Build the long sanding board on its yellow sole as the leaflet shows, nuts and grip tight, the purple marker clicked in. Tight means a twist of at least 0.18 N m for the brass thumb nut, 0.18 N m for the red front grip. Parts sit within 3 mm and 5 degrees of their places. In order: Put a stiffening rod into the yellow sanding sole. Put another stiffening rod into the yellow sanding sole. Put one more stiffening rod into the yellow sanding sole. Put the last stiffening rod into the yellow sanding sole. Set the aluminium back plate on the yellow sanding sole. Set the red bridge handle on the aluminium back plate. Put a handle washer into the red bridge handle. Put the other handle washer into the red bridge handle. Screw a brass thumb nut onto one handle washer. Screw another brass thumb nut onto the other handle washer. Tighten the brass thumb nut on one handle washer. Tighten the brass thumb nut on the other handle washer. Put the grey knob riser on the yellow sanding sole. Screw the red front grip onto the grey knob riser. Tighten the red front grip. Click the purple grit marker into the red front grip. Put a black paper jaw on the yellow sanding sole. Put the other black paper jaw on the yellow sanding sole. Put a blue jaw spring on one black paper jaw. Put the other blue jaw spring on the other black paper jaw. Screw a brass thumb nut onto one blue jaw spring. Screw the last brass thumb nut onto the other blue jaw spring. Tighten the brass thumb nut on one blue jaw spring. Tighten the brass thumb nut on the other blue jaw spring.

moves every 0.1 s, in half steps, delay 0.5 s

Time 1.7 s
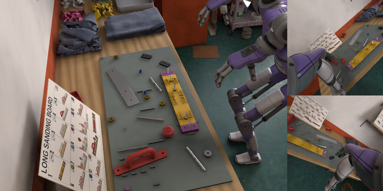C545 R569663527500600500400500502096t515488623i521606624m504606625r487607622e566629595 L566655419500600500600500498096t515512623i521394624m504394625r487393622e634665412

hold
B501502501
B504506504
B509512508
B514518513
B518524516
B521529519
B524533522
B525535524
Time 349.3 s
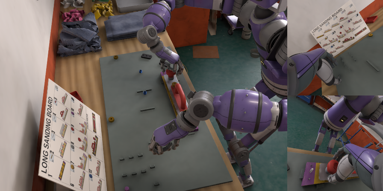C545 R519709501500600500595500468056t515511625i524582625m506582625r490541566e530645566 L505692379500600500598500519038t515480624i524427625m506427625r490460566e602640365

R500500500500510500500i499500500m500496500e501492503
R500500500500522500500t500505499i499498500m500499500
R498500499500552500500t501513498i499495499m500496499r500500498
R497500501500580500500t501519497i499491498m500493498r500500497
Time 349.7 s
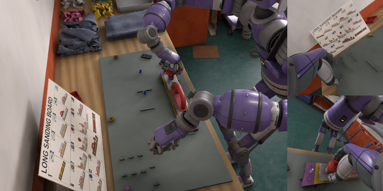C545 R519709501500600500595500468046t515516625i524576625m506577625r490541566e530645566 L505692378500600500598500519038t515480624i524427625m506427625r490460566e602640365

R499500502500598500500e544490573
R500500500500602500500t502517497i499490498m500491497r500500497
R498500499500602500500r500500497
R497500501499596502500e546476554
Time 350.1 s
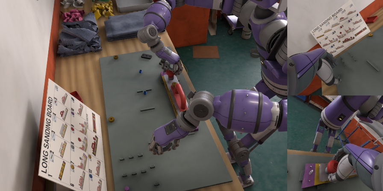C545 R519709501500600500592500460044t515515625i524574626m506574625r490541566e531644568 L505692378500600500598500519038t515480624i524427625m506427625r490460566e602640365

R497500501499586502500t502517497r500500497
R499500502497578501500
R499500502498570499500
R500500500500568500500m500492498r500501497e515516516 Le498500499
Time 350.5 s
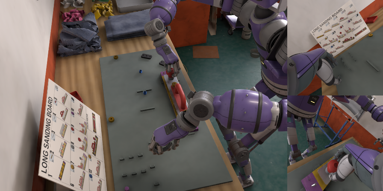C545 R519710501500600501549501413040t514518624i524574625m506574625r490541563e539643581 L505692378500600500598500519038t515480624i524427625m506427625r490460566e602640365

R500500500500570500500e510546516 Le501500498
R499500502500576500500e505560509
R497500503500588500500r499501499
R497502503500598500500
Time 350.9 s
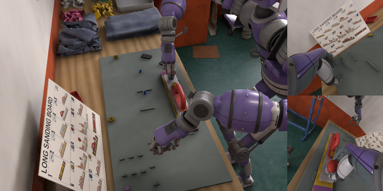C545 R518709501500600501487500401040t515518624i524573625m506573625r490541559e546638590 L505692378500600500598500519038t515480624i524427625m506427625r490460566e602640365

R497500501499604502500e448518445
R497500501501588503500
R497500503501548503500
Rt506518497m499491498r500501500
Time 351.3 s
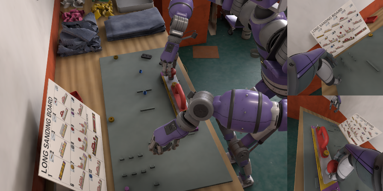C545 R518709501501600500440501420040t514519624i524573625m507574625r490542556e548645592 L505692379500600500598500519038t515480624i524427625m506427625r490460566e602639365

R498500504
Rt509518497
Rt505511498i498495499m499495498
R498500504501500498500t500502500i500499500m500499500
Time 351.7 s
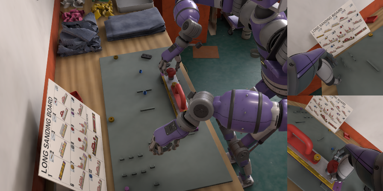C545 R518709501500600499403500475040t512518624i525573625m507574625r489542556e540650583 L505692378500600500598500519038t515480624i524427625m506427625r490460566e602640365

R499502502501498498500t499499500i500501500m500501500r500499500
R499502502501492498500t499499500i500501500m501502500
R500502500501478498500t499499500i500502500m500503500
R500500500500454500500t500498500i500503500m500503500
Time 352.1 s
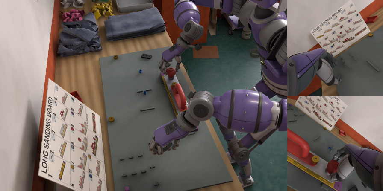C545 R518709501499600500402499481040t512518624i525572625m507573625r489543556e539650581 L505692378500600500598500519038t515480624i524427625m506427625r490460566e602640365

R500500500500448500500t501493500i499509500m500507500r500499503
R500498500500466500500t502495500i499507500m500506500r500499505
R498498499498488499500t503497500r501498506
Rt502500500r501499506
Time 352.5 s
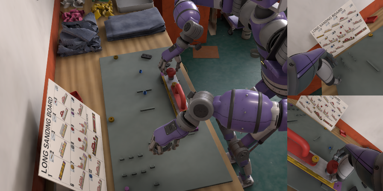C545 R518709501500600500402500479043t512516624i525574625m507574625r489543556e539650582 L505692378500600500598500519038t515480624i524427625m506427625r490460566e602640365

R500500500r501499505
hold
Rr500500502
hold
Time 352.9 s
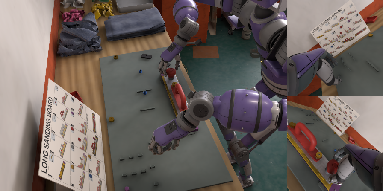C545 R518709501500600501412500452055t512511624i525581625m507580625r489542558e544649588 L505692379500600500598500519038t515480624i524427625m506427625r490460566e602640365

R503502499
hold
hold
hold
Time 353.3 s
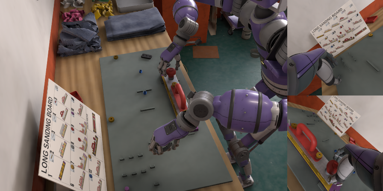C545 R518709501500600500413500451056t514511624i524582625m507582625r490540565e545649589 L505692378500600500598500519038t515480624i524427625m506427625r490460566e602640365

Rt501505500i499495500m500496500
R498500499m500495500
Rt501505500i500495500
Rt500504500i500495500m500495500
Rt500504500i500495500m500495500
R500500500500502500500t500499500i500495500m500495500e497492497
R500500500500506500500i500499500m500495500
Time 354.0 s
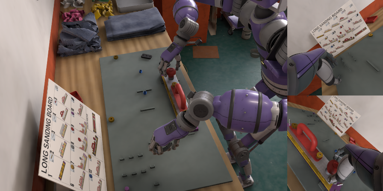C545 R518709501500600500413500451055t514511624i524581625m507581625r490540566e545649589 L505692378500600500598500519038t515480624i524427625m506427625r490460566e602640365

R500500500500510500500t500505499i500498499m499499499
R502500501500514500500t501513498i499495499m499496498r500500498
R502500501500520500500t501519497i499492499m499493498r500500497
R500500500500522500500i499491499m500492498
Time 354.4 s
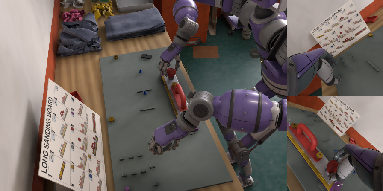C545 R518709501500600500413500451044t515516625i524575625m507575625r490540566e545649588 L505692378500600500598500519038t515480624i524427625m506427625r490460566e602640365

R499500502502524501500t503517497i499490498m500491498r500500497
R499500502502524501500t505517497r500500497
R499500502500524500500
R499500502500524500500t507518497r500500497
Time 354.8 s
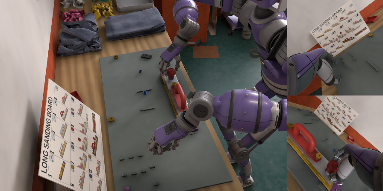C545 R518709501500600500410500457042t514516624i524573625m506573625r490540565e543649587 L505692378500600500598500519038t515480624i524427625m506427625r490460566e602640365

R499500502500524500500
Rt509518497m499491497r500501497
R499500502501508498500
hold
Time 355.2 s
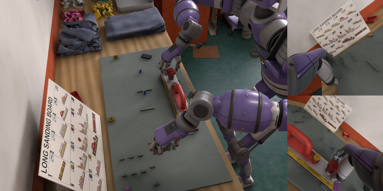C545 R518709501500600500404500472040t511518624i525572625m507573625r490540561e540650583 L505692378500600500598500519038t515480624i524427625m506427625r490460566e602640365

Rt511518497i497491498r499501499
Rt508514499i498493499m500493499r500501499
R499500502500500500500t503505500i499498500m500498500
Rt499500500i500501500m500501500r501499501
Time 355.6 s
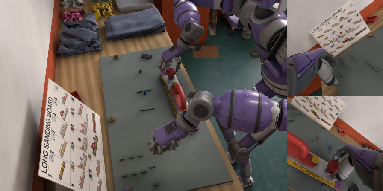C545 R518709501500600499401500486039t510518624i525572625m507573625r490541558e538651580 L505692378500600500598500519038t515480624i524427625m506427625r490460566e602640365

R499500502500494500500t500499500i500501500m500501500r500499501
R500500500500482500500t500498500i500502500m500502500e510490516
R501500498500456500500t500498500i500502500m500503500
R503500499500436500500t500495500i500507500m500506500r500500501
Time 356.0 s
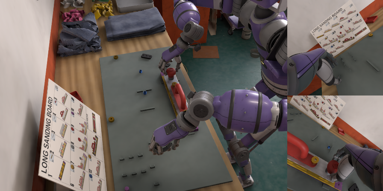C545 R518709501500600500401500486040t511518624i525572625m506573625r490542557e538651580 L505692378500600500598500519038t515480624i524427625m506427625r490460566e602640365

R500498500499452502500t502495500i500508500m500507500r500499505
R500498500t503497500i499506500r500499506
Rt503499500i499503500r500499506
Rt502501500r500500504
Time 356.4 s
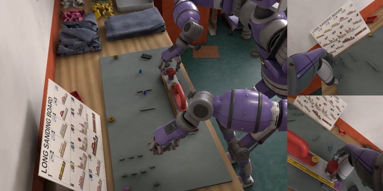C545 R518709501500600500402500480044t511515624i525574625m506574625r490541557e539650582 L505692378500600500598500519038t515480624i524427625m506427625r490460566e602640365

Rt502504500i499497500m500497500r500500503
Rt501506500i500495500m500495500
Ri500495500
Rt500505500i500495500m500495500
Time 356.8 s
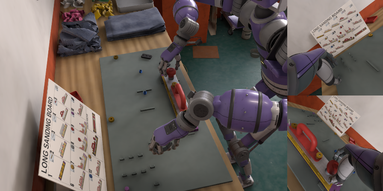C545 R518709501499600500413500451056t512511624i525581625m507581625r490540561e544649588 L505692379500600500598500519038t515480624i524427625m506427625r490460566e602640365

Rt500504500i500495500m500495500
Rt500499500i500495500m500495500
R501500498500502500500i500495500m500495500
R501500498501506498500t500504500i500498500m500499500
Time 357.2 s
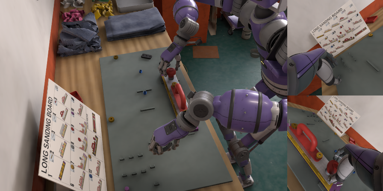C545 R518709501500600500413500451051t515514624i524579625m507579625r490540566e544649588 L505692378500600500598500519038t515480624i524427625m506427625r490460566e602640365

R500500500501508498500t501512499i499496499m500496499r500500498
R500500500500514500500t502518497i499493498m500493497r500500497
R500500500500520500500t502518497i499492498m499492497
R500500500500524500500t503519496i499490498m499490497r500500497e484498482
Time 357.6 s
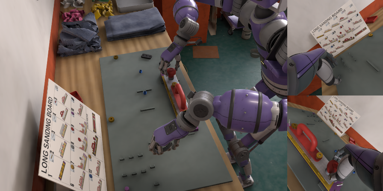C545 R518709501500600500413500451043t515516625i524574626m507574625r490540566e544649588 L505692378500600500598500519038t515480624i524427625m506427625r490460566e602640365

R499500502500524500500r500500497
R499500502500524500500
R499500502500526500500t508518497r500500497
R499500502500526500500
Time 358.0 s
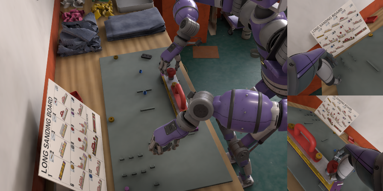C545 R518709501500600500410500457041t514517625i524573625m507573625r490540564e543649587 L505692378500600500598500519038t515480624i524427625m506427625r490460566e602640365

R500500500502522501500t510518497r500501497
R500500500502514501500
Rt512518497r500501498
R500500500500504500500
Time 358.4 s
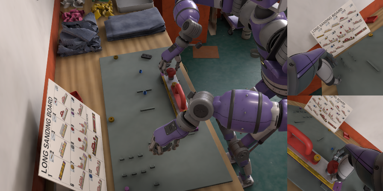C545 R518709501500600500404500472039t510518624i525572625m506573625r490540561e540649584 L505692378500600500598500519038t515480624i524427625m506427625r490460566e602640365

Rt514519496i497491498r500501499
hold
Rt511514498i498493499m500493498
Rt502505500i500498500m500498500
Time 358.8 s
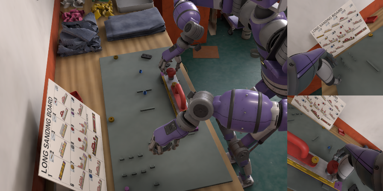C545 R518709501500600500401500486039t509518624i525572625m506572625r490541558e538650580 L505692378500600500598500519038t515480624i524427625m506427625r490460566e602640365

Rt498500500i501500500m500501500r500499500
Rt498499500i500501500m500501500
Rt499498500i500502500m500502500
Rt500498500i500503500m500502500
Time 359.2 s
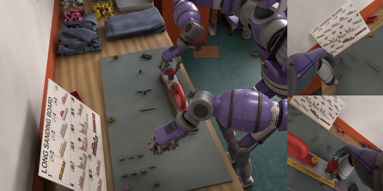C545 R518709501500600500401500486039t511518624i525572625m506572625r490542556e538650580 L505692378500600500598500519038t515480624i524427625m506427625r490460566e602640365

Rt501495500i500507500m500506500r500500502
Rt503493500i499509500m500509500r500499505
Rt504495500r500500507
Rt504498500r500499506
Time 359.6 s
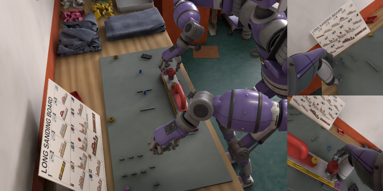C545 R518709501500600500401500487043t509516624i525573625m506574625r490541556e538650580 L505692378500600500598500519038t515480624i524427625m506427625r490460566e602640365

Rt503500500i499502500r500500505
hold
hold
hold
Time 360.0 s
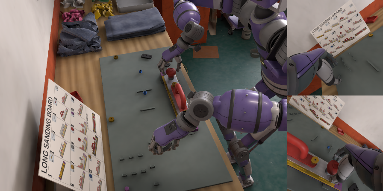C545 R518709501500600500401500487056t511511624i525581625m506581625r490541560e537650579 L505692378500600500598500519038t515480624i524427625m506427625r490460566e602640365

hold
hold
Lt500501500i499498500
Lt500507502i498490502m499508497
Lt500519502i496479502m498522480
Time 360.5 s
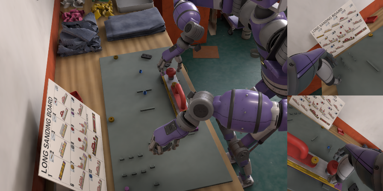C545 R518709501500600500401500487059t514510624i524584625m506584625r490540566e537650579 L505692378500600500598500519038t515480624i524427625m506427625r490460566e602640365

Lt500527499i494474499m499528460
Lt500525497i494478496m501520455
Li495487497
Lm501502490
Lm500500496
Lm500500498
R500492500 L493500497500498500500t500495501i499504501
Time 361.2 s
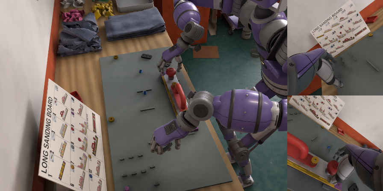C545 R518709501500600500401500487059t514510624i524584625m506584625r490540566e537650579 L505692378500600500598500519054t515497626i520407627m505449605r490460566e602640365

R500478500 L478500490500496500500t500489501i499509501
R498458505 L456504480500492500500t500488501i500512501
R493444515e512464517 L434510470500484500500t500487500i500508499
R481444537500498500500e533464539 L420516463500474500500t500487500
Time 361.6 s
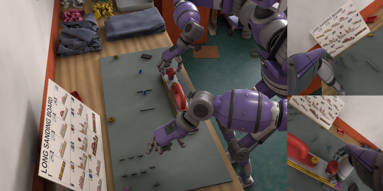C545 R518709501500600500401500487059t514510624i524584625m506584625r490540566e537650579 L505692378500600500598500519071t515512623i516395624m506457577r490460566e602640365

R467454566e559476569 L411524459500464500500t500487500i500506499
R457468590501496498500e577492581 L410532461499460502500t500486500i500511500
R453478599501496498500e585500578 L414544463497458501500t500488500i500513500e404522562
R451484603500496500500e586506568 L424558463497460501500t500490500i500512500e407528570
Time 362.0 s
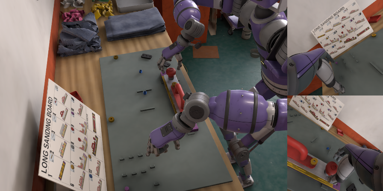C545 R518704501500600500401500487059t515510624i524584625m506584625r490540566e538648580 L501692376500600500598500522056t515503624i515406627m506456574r490460566e598639366

R448488604499496502500e583506555 L436568471497466503500t500496500i500508500
R450496605 L457578478497476501500m500500499r500500499
R449496602500498500500 L478562490499488502500t500502500i500501500m500500501r500499500
R451498603500498500500 L492544494t500497500i500504500m500500501r500499500
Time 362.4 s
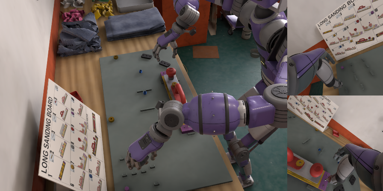C545 R512695513500600500401500486059t515510624i524584625m506584625r490540566e548643592 L483697368501600501590499543037t515487624i515415625m506456574r490460566e580640374

R453498599500498500500 Lt500498500i500503500m500500501r500500501
R457498588 L500506500t501491498i501510498m500500498r500500498
R467500568 L500500500t500499500i500501500m500499500r500501500
R478500543 Lt500494499i500506499m500500499r500500499
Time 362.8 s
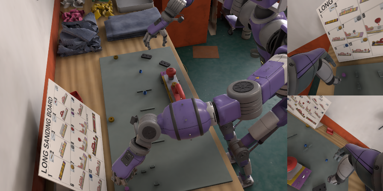C545 R501692535500600500401500483059t515510624i524584625m506584625r490540566e565645604 L470710362501600501578499563022t515479624i515426625m506457574r490460566e562648389

R491500520 Lt499502501i499497501m500500501r500500501
Lt500497500i500504500
Lt500502501i500497501
hold
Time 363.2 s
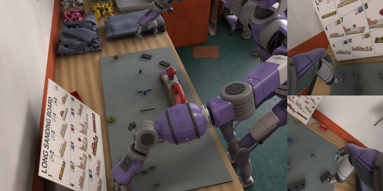C545 R491692555501600499402500482059t515510624i524584625m506584625r490540566e573646608 L469716362500600500577499564018t515477624i516430625m506457574r490459566e560652391

hold
R500500500500498500500 Lt500501500
R498500499
hold
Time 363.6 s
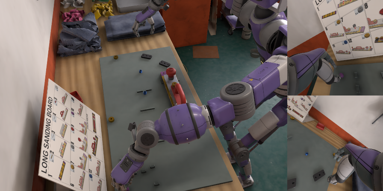C545 R488692561500600500402500482059t515510624i524584625m506584625r490540566e574646609 L469716361500600500577500564013t515474624i515433625m506457574r490460566e560652391

R499500497
hold
hold
L502516501
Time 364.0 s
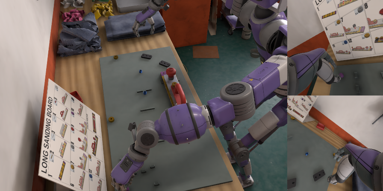C545 R488692561500600500402500481059t515510624i524584625m506584625r490540566e574646609 L469716361500600500577500564016t515475625i516431626m506457574r490460566e560652391

L503534499
L502540501
L500536500
L500526500
